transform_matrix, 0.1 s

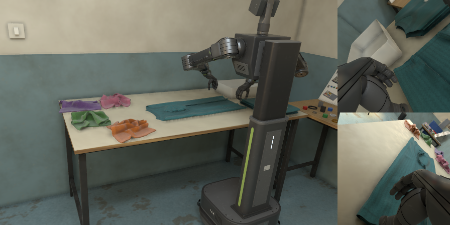R 285 -150 72, 0 0 -100, -4 100 0, 39, tips 13 13 104, 18 65 105, 3 65 105, -11 66 103, -23 67 92. L 511 -39 91, -1 0 -100, -3 100 0, 40, tips 13 -13 104, 18 -66 105, 3 -66 105, -10 -66 102, -23 -67 92. Base. Camera -1166 1197 658, 83 -43 -36, -44 -89 6
right matrix: -0.999 -0.037 0.001 0.285 -0.037 0.999 -0.001 -0.150 -0.001 -0.001 -1.000 0.072; gripper: 0.039; thumb: 0.013 0.013 0.104; index: 0.018 0.065 0.105; middle: 0.003 0.065 0.105; ring: -0.011 0.066 0.103; little: -0.023 0.067 0.092
left matrix: -0.999 -0.034 -0.006 0.511 -0.034 0.999 -0.005 -0.039 0.006 -0.004 -1.000 0.091; gripper: 0.040; thumb: 0.013 -0.013 0.104; index: 0.018 -0.066 0.105; middle: 0.003 -0.066 0.105; ring: -0.010 -0.066 0.102; little: -0.023 -0.067 0.092
base: 0.000 0.000 0.000

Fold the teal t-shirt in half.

right matrix: -0.999 -0.036 0.002 0.288 -0.036 0.999 0.001 -0.129 -0.002 0.000 -1.000 0.073; gripper: 0.040; middle: 0.003 0.066 0.105
left matrix: -0.999 -0.034 -0.006 0.511 -0.034 0.999 -0.005 -0.039 0.006 -0.005 -1.000 0.091
base: -0.003 -0.014 0.000
